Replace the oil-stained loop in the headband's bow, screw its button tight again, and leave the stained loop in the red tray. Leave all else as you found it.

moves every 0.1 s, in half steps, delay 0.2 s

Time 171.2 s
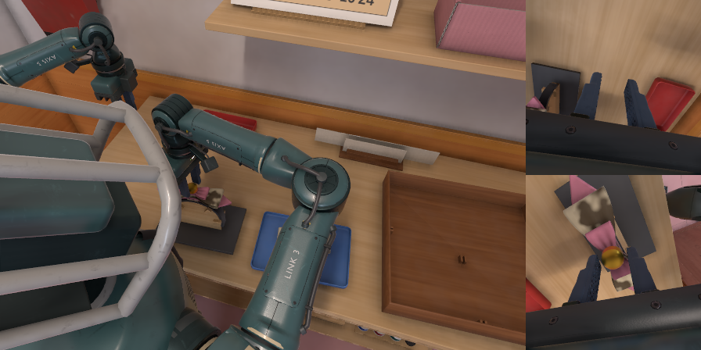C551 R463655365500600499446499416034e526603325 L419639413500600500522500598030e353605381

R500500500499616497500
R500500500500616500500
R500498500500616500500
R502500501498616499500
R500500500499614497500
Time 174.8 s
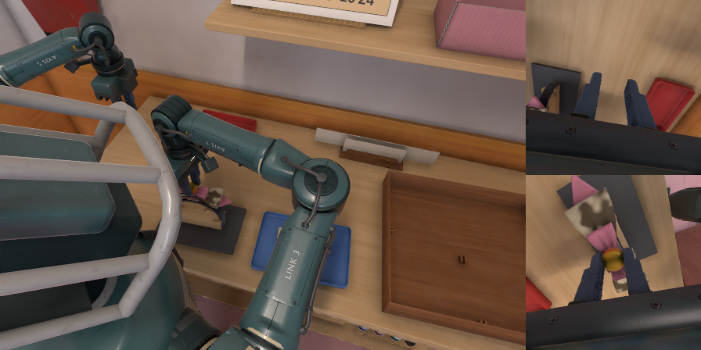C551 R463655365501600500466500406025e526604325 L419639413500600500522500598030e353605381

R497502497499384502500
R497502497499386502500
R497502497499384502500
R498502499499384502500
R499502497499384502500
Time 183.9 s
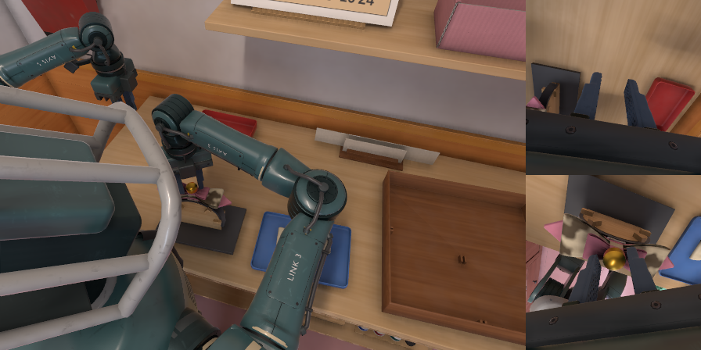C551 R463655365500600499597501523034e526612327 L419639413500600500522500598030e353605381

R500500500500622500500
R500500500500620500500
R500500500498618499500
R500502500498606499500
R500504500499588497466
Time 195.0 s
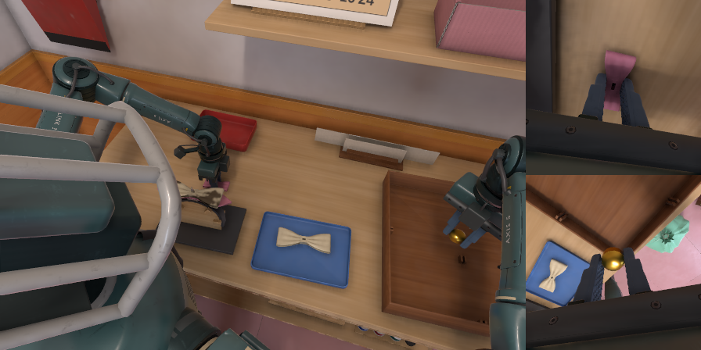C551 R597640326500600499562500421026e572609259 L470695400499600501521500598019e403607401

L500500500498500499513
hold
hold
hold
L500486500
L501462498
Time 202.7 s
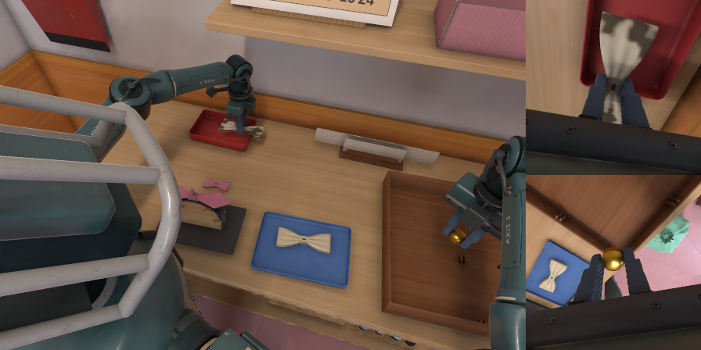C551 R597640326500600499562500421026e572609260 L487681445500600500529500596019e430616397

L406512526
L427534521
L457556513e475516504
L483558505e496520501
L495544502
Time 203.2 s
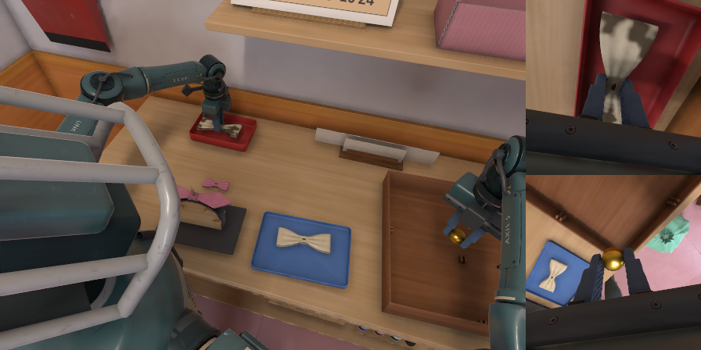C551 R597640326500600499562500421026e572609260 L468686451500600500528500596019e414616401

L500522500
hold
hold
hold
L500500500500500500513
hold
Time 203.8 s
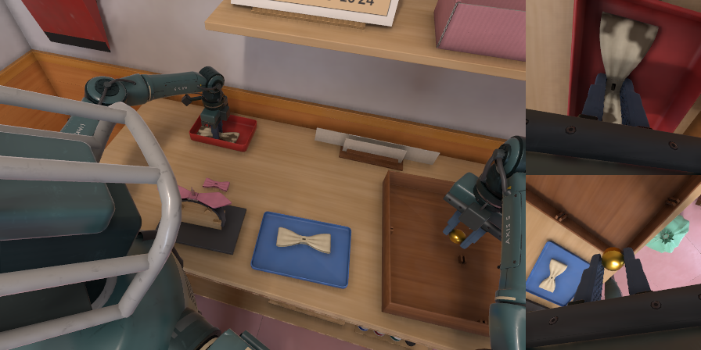C551 R597640326500600499562500421026e572609260 L467694451500600500529500596019e414620401

hold
hold
L500484500
L500458500
L509444486
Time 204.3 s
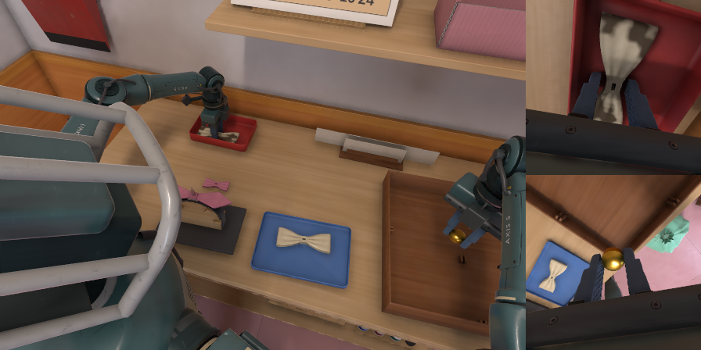C551 R597640326500600499562500421026e572609260 L467694451500600500529500596032e414620401

L527450461500498500500
L545468438500498500497
L558486421500496500500
L563498412
L566500409500496500500e528480493
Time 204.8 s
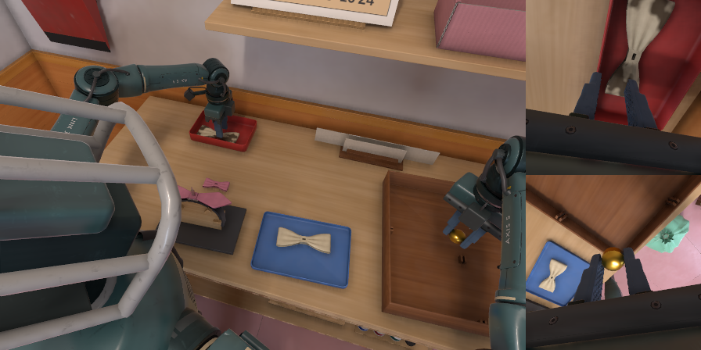C551 R597640326500600499562500421026e572609260 L474683442500600500527500596029e412613401

L567500407e535480491
L565500406498496499500e538484490
L564502408498496499500e546490489
L566502409498496499500
L566500409500496500500
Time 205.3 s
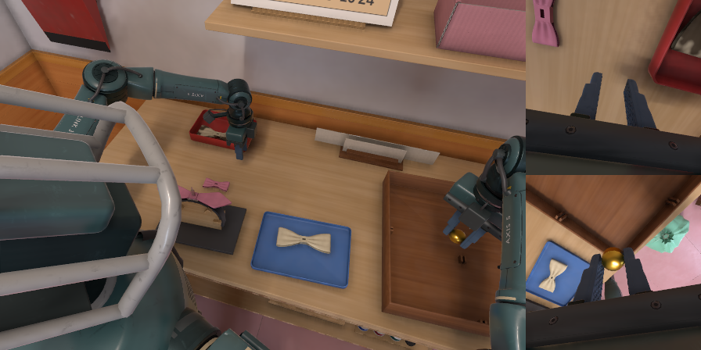C551 R597640326500600499562500421026e572609259 L490683418500600500524500597029e419608399

L564500408500496500500
L564500408500496500500
L564502410
L566502409500496500500
L566500409e567498460
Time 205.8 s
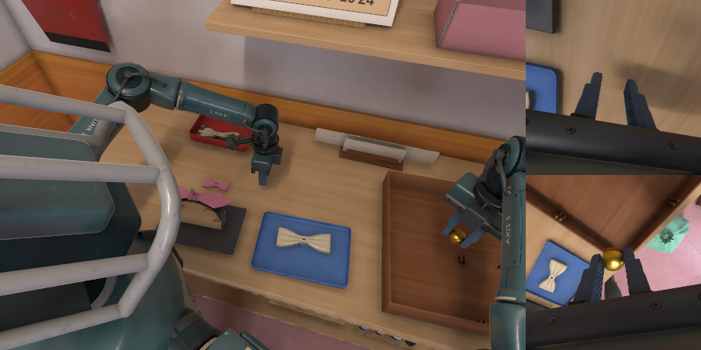C551 R597640326500600499562499421026e572609259 L508683393500600500520500598029e434606394

L564500408499496497500e566500458
L566500409499496497500e566502451
L565500411500496500500
L565500411500496500500
L556500418
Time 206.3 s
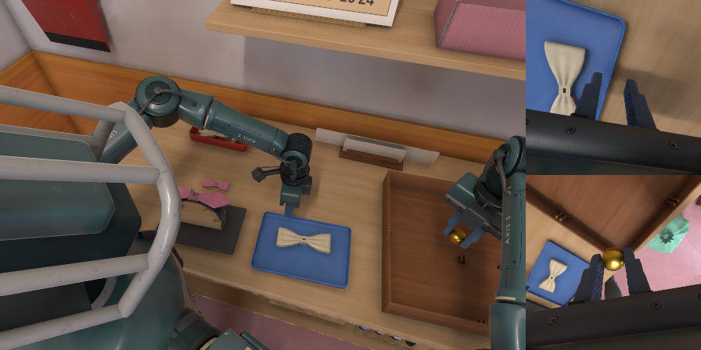C551 R597640326500600499562499421026e572609259 L525684369500600500517500599029e452607383

L544502435500498500500
L530502458500498500500
L515500482
hold
hold
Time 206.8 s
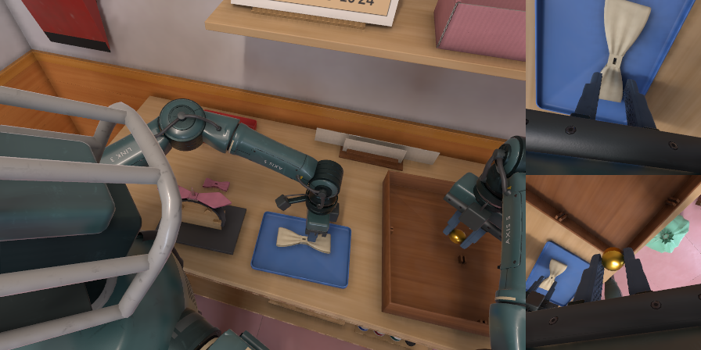C551 R597640326500600499562500421026e572609260 L536684352499600500515500599029e466610369

hold
L487516502
L478532503
L477538505
L484536503
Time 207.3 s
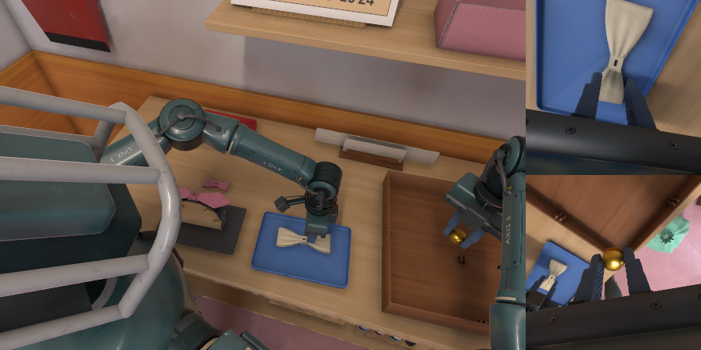C551 R597640326500600499562500421026e572609260 L535686352500600500514500599029e465610370

L492532499
L496526501
L500516500
L500506500
hold
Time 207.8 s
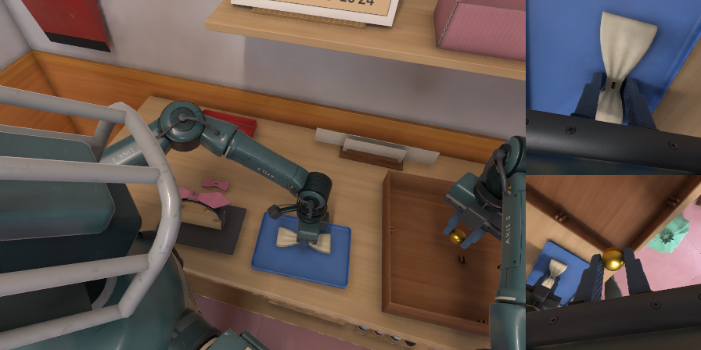C551 R597640326500600499562500421026e572609260 L532694353500600500515500599029e464613372

L500498500500500500495
hold
L500500500500500500495
L500500500500500500495
hold
L500500500500500500495
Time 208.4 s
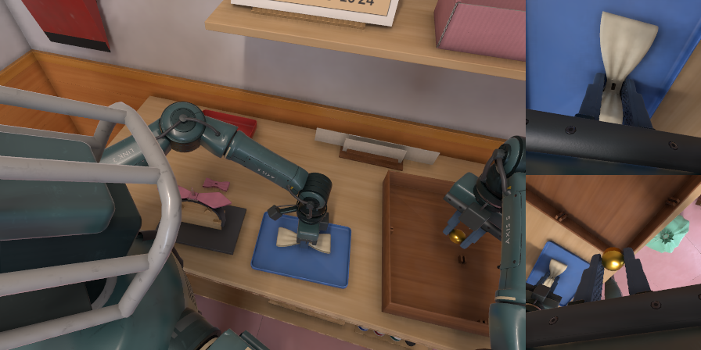C551 R597640326500600499562500421026e572609260 L532694353500600500514500599023e464614372

hold
L500500500500500500495
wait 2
L500476500
L496448501
L484424503501502498500
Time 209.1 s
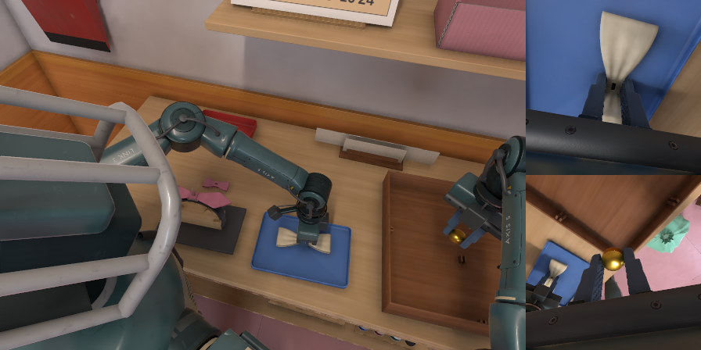C551 R597640326500600499562500421026e572609260 L532694353500600500514500599019e464614372

L470412502
L461406501e459432520
L455406501499502502500e456434516
L453406502e452438515
L448410503499502502500
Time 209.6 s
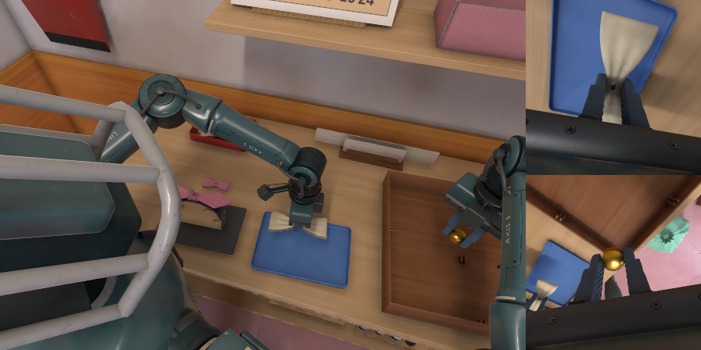C551 R597640326500600499562500421026e572609260 L526673353501600501516499599019e457601376

L438420501
L425434501500502500500
L412452503500504500500
L403470504
L397488504499502502500
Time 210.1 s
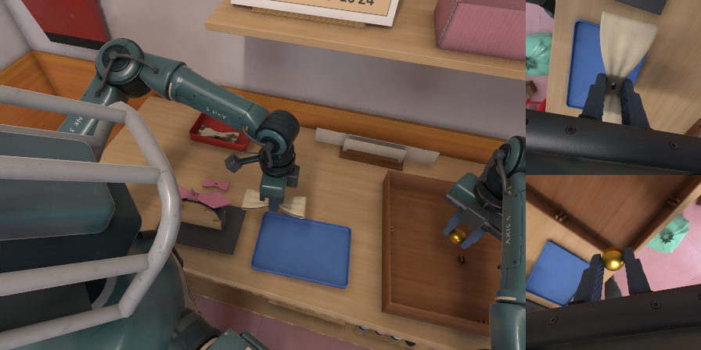C551 R597640326500600499562500421026e572609259 L509652354501600501518499598019e442586381

L395498503499502502500
L395504503499502502500e410492521
L397504502499502502500e409496517
L397504502499502502500e408504514
L401506503e407510512
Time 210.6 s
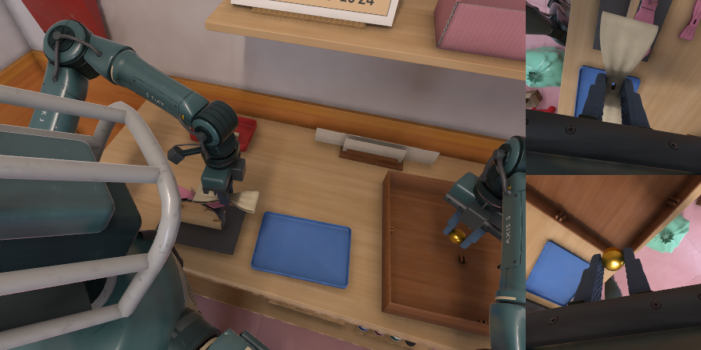C551 R597640326500600499562500421026e572609259 L482649355501600500520500598019e418582389

L418506503500502500500e420512506
L440504502e440510502
L468502501
hold
hold
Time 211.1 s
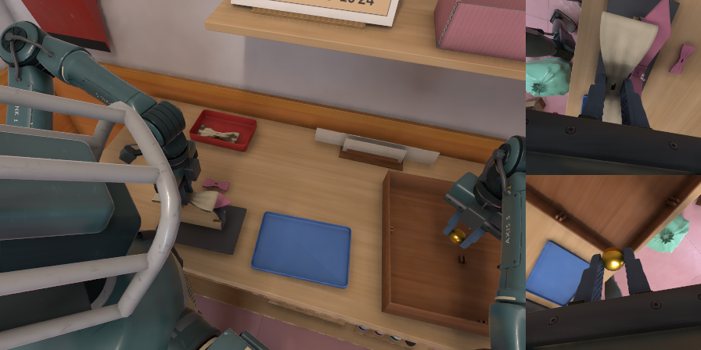C551 R597640326500600499562500421026e572609259 L461650355501600500521500598019e396584391

L500500500
L501500504
L504500525
L510502544
L511504548
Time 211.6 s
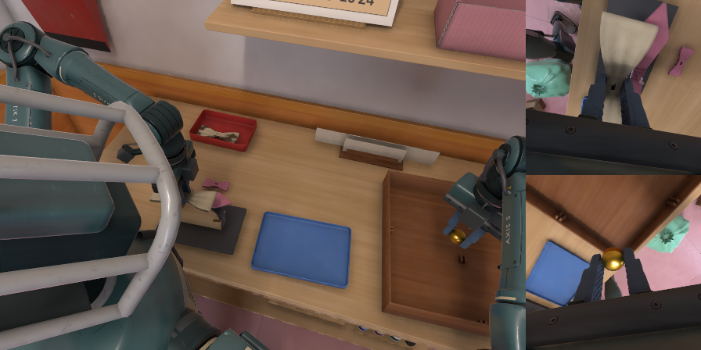C551 R597640326500600499562500421026e572609259 L461650356501600500521500598019e395584391

L509508539500502500500
L505512523
L503514510
L501514503
L500514500
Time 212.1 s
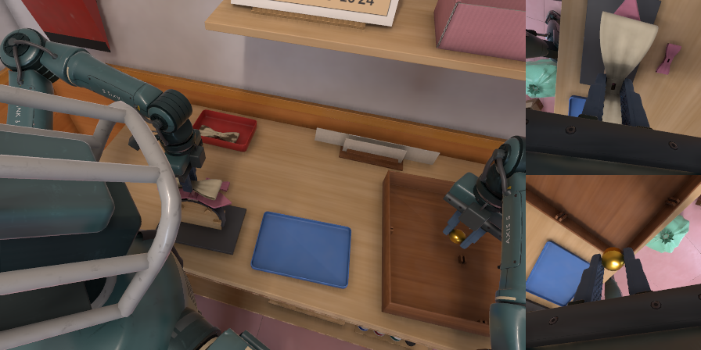C551 R597640326500600499562500421026e572609259 L463652365500600500522500598019e393588393

hold
L500504500
hold
hold
L500512500
L501524498
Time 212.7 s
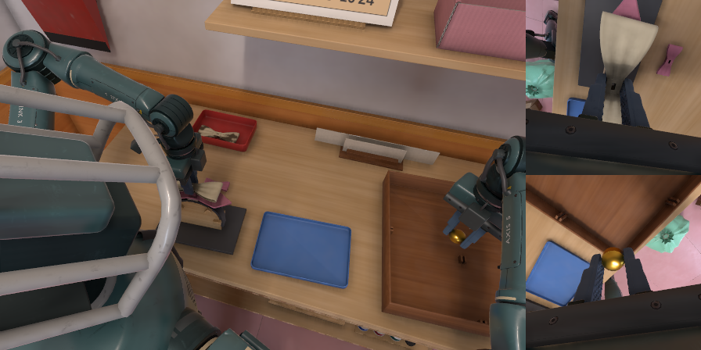C551 R597640326500600499562500421026e572609259 L463655366500600500522500598019e394589394

L501530498
L500528500
L500518500
hold
hold
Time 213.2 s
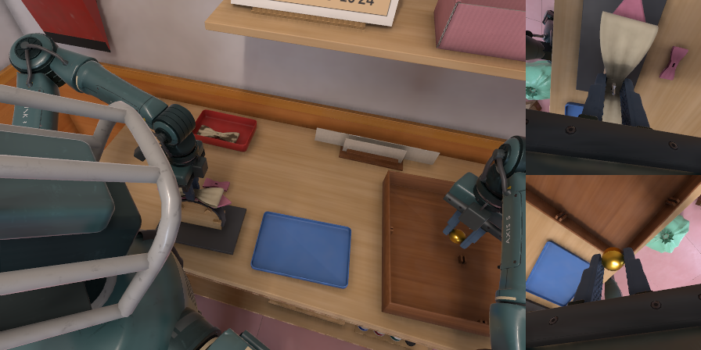C551 R597640326500600499562500421026e572609259 L463661366500600500522500598019e395592395

R500500500 L498502499499500502513
hold
hold
hold
L500496500
L500474500e493484491
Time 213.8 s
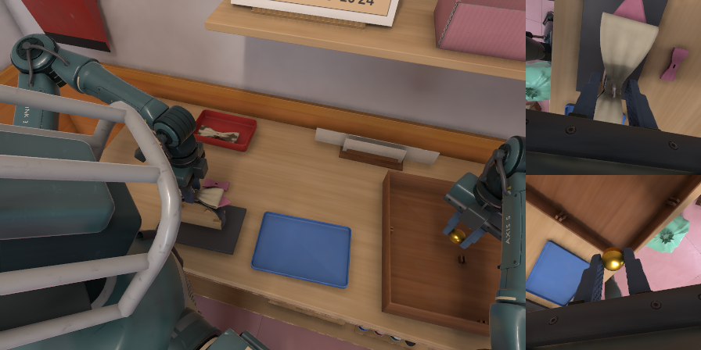C551 R597640326500600499562500421026e572609259 L463661365500600500522500598032e395592395

L502452507e488478487
L508448532e484486492
L514458562500500500497
L519478585
L519500596
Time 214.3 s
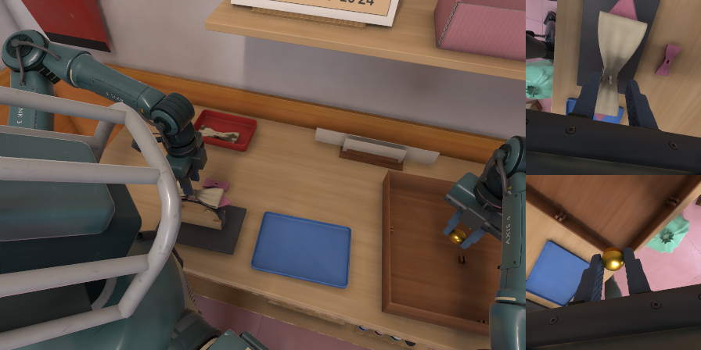C551 R597640326500600499562500421026e572609259 L463653368500600500522500598032e393589394

L519530591
L515558577
L512584557502498501500e512532515
L509598541e516534514
L507600528e512538515
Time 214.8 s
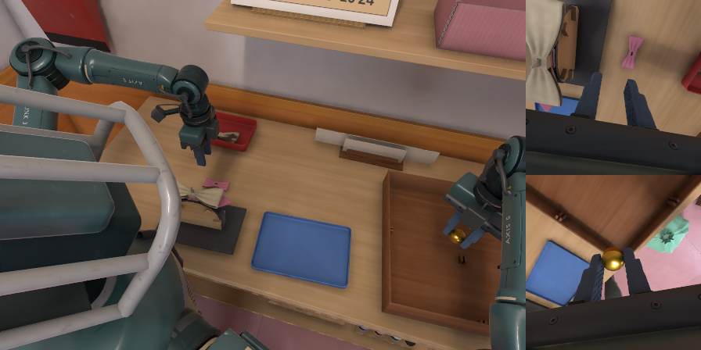C551 R597640326500600499562500421026e572609259 L468656390500600499522501598029e393595396

L505598523501500498500e514540514
L505582517
L504560512
L502532507
hold
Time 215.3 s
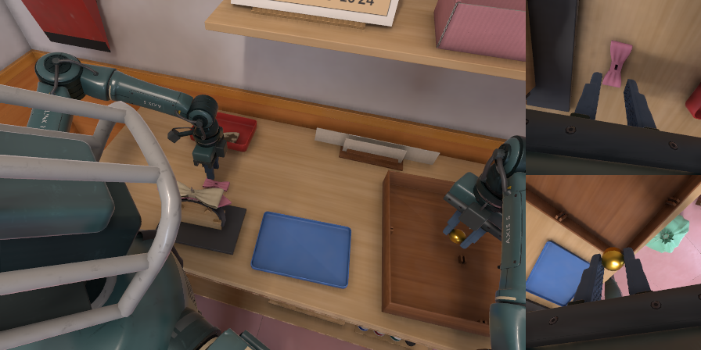C551 R597640326500600499562500421026e572609259 L470681399500600500521500598029e398605400

L500500500
hold
L500502500
L500518500
L501534498
L501538498
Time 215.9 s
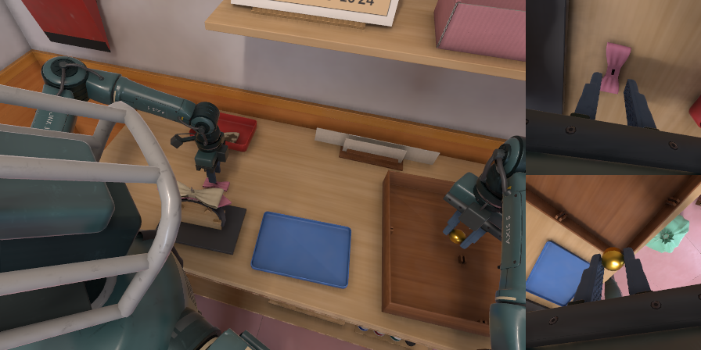C551 R597640326500600499562500421026e572609259 L470685399500600500521500598029e399607400

L500532500
L500526500
L501524498
L501516498
hold
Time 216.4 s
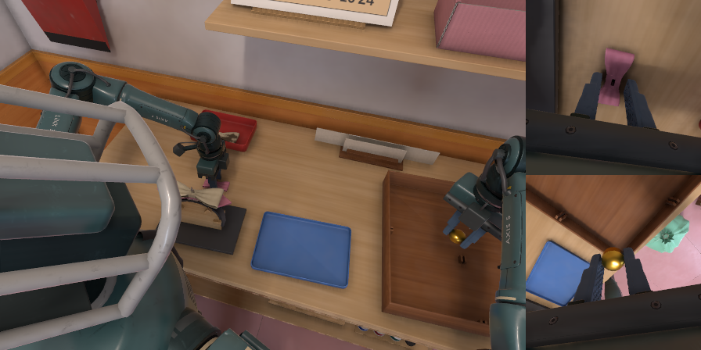C551 R597640326500600499562500421026e572609259 L470694399500600500521500598029e400611401

hold
L500498500500500500495
hold
L500500500500500500495
L500500500500500500495
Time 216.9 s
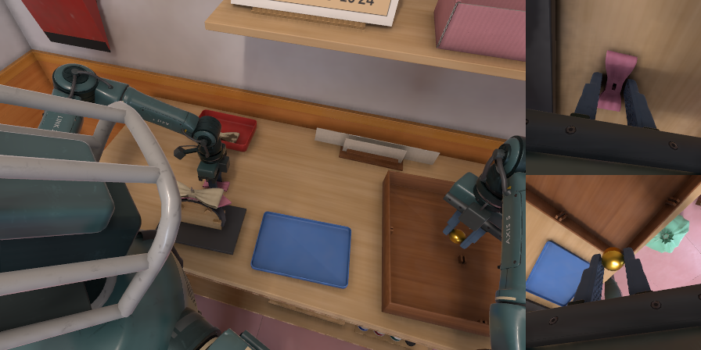C551 R597640326500600499562500421026e572609259 L470696399500600500521500598027e401612401

L500500500500500500495
L500500500500500500495
hold
L500500500500500500495
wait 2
L500474500
L498444499
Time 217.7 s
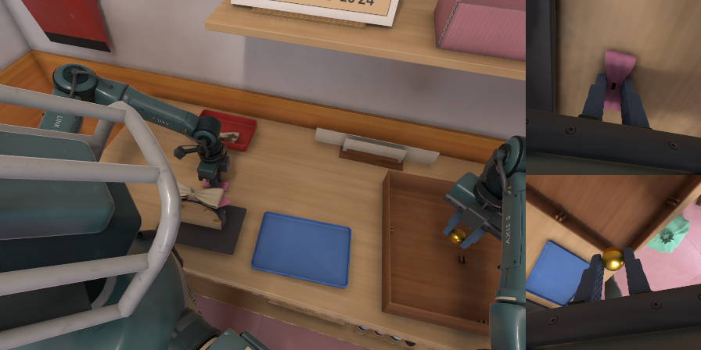C551 R597640326500600499562500421026e572609259 L470696399500600500521500598019e401612401

L498418493e480458491
L495406483e483452488
L495398477
L494396475
L494398470
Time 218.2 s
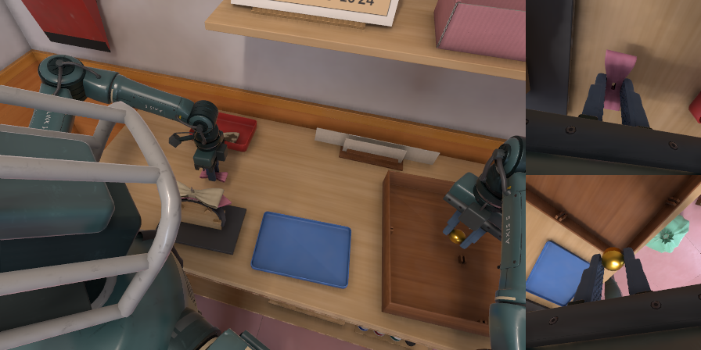C551 R597640326500600499562500421026e572609259 L470680398500600500521500598019e397604400

L492402463
L490418445499502502500
L487438430e491460482
L487466430
L486488442
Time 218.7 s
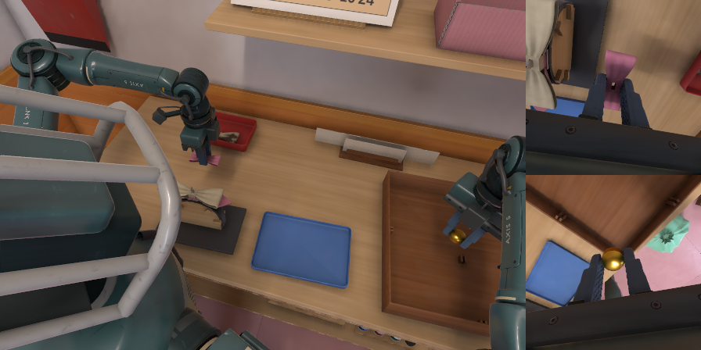C551 R597640326500600499562500421026e572609259 L468655388500600500522500598019e393594396

L492500468
L498502489
hold
hold
L495500477
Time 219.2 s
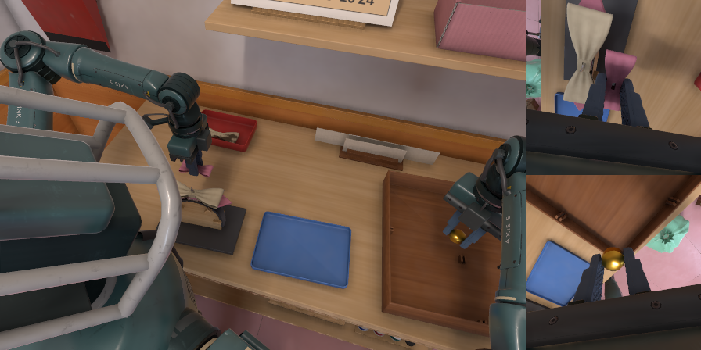C551 R597640326500600499562500421026e572609259 L465650376500600500522500598019e392590394

L491502454
L490504450501500498500
L493508459
L495512477
L499514491
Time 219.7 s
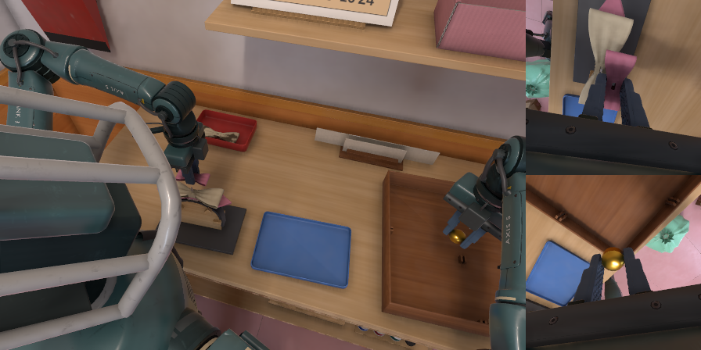C551 R597640326500600499562500421026e572609259 L464651369500600500522500598019e393589393

L501516498
L500514500
L498510499
hold
L500500500
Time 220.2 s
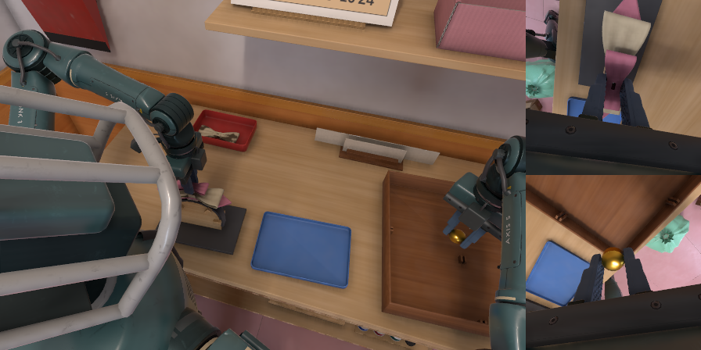C551 R597640326500600499562500421026e572609259 L463654365500600500522500598019e394589394

hold
hold
L500506500
L500514500
L500518500e504500501
L500516500
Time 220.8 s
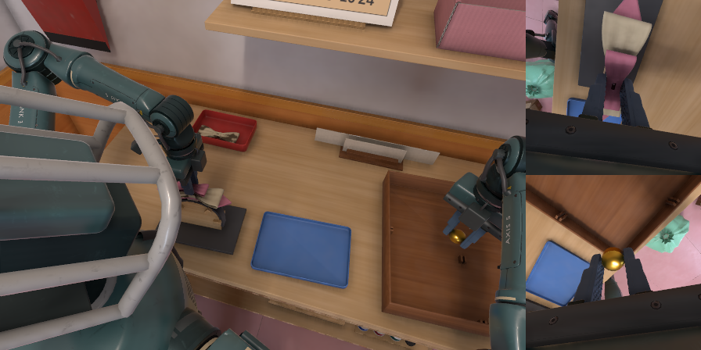C551 R597640326500600499562500421026e572609259 L463655365500600500522500598019e394590394

hold
hold
L500500500
hold
L500500500500500500513
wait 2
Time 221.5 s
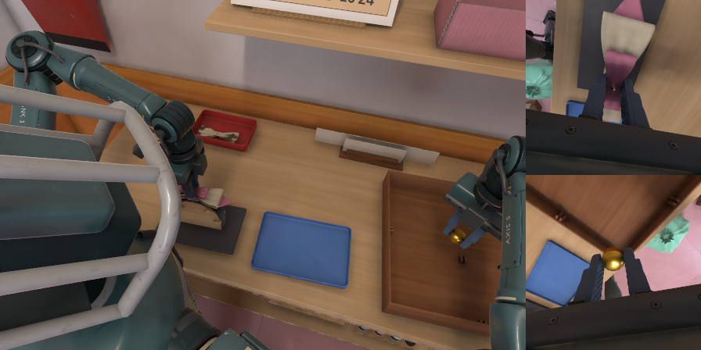C551 R597640326500600499562500421026e572609259 L463658365500600500522500598019e395590394

hold
R496500501 L500496500
R474500508502492501500 L500476500
R448500516502482501500 L497454503
R420502523500472500500 L480448521
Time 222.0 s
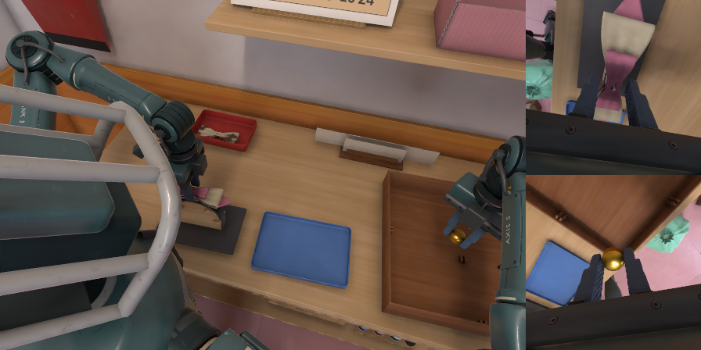C551 R597640326500600499562500421026e572609259 L463658365500600500522500598032e394590394

R403502529500468500500 L460456541
R393502532499466502500 L443470558
R392502530499464502500e496490524 L434482568e418530486
R394504528499464502500 L430488573
R394502530502466501500 L430488573
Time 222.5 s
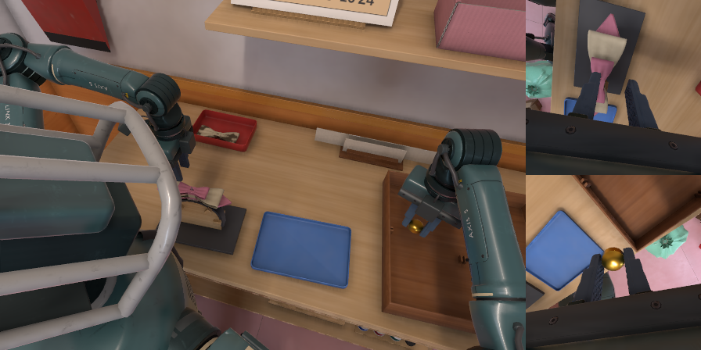C551 R576640332500600500579500438026e572610261 L456647373501600500522500598032e383591392

R396502531501466503500 L430488571
R396504531499464502500 L432488572
R396504531500464500500 L432486573
R394502530500466500500e481486561 L430488573501500503500
R394502530499466502500e475482565 L430488571
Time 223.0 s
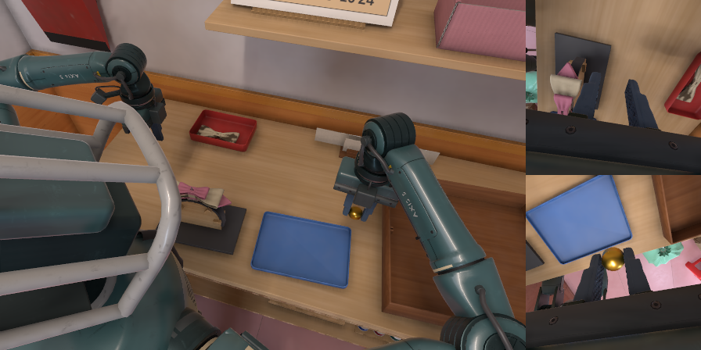C551 R548641340500600500594500467026e570608272 L438644392501600499522500598032e363602387

R396502529499466502500 L434488568
R396504529502464501500 L447490555
R394504530502464501500 L460494541
R396502531502466501500 L479498522
R396502531499466502500
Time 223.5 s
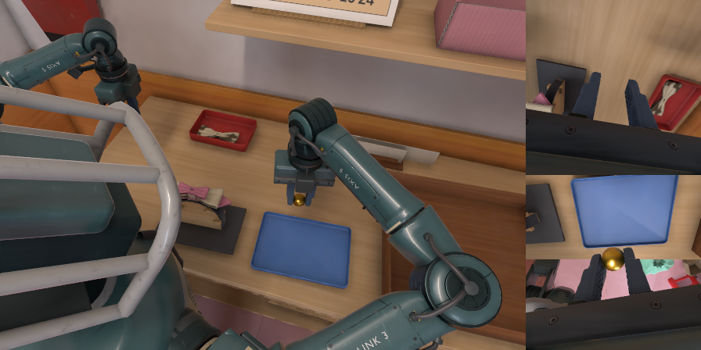C551 R521642348500600500600500498026e564604289 L420640410501600499522501597032e354610383

R396502529499466502500e441488570
R394504528500464500500
R396502531502464501500
R396502531502466501500
R396502529502466501500
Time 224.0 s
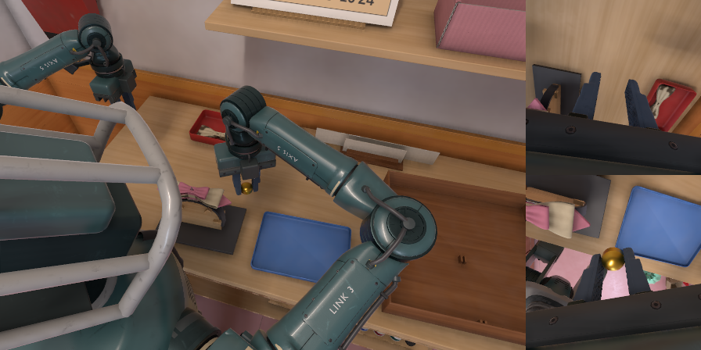C551 R493643356500600499595500530026e549602309 L418640412500600500522500597032e353611382

R399502528502466501500
R417502524501472503500
R438502519499480502500
R467502510500490500500
hold
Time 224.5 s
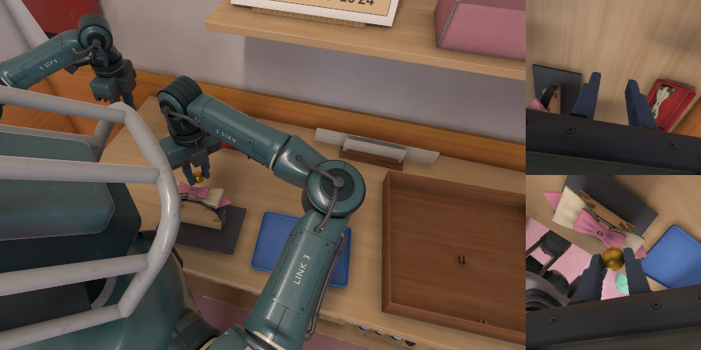C551 R467644364500600500582500557026e529602323 L418640412500600500522500597032e353611382

R500500500
hold
R500502500500498500500
R502516501500492500500
R503530499500486500500
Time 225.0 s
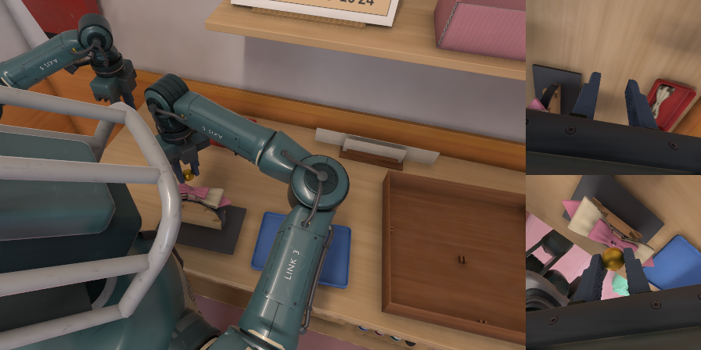C551 R463644365500600500580500560026e525602325 L418640412500600500522500597032e353611382

R503534499500484500500
R503528499499486502500
R503522499500492500500
R500518500
R498514499
